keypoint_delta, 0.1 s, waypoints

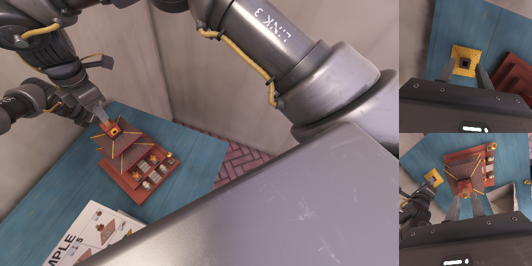R -281 394 307, 0 100 0, 78 0 -63, 25. L -431 636 446, 11 95 29, 94 0 -35, 47. Base. Camera 718, 0 85 53, 100 0 0

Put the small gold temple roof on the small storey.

R525484495501501500501500500 L500523499500501500500500500 B500500500
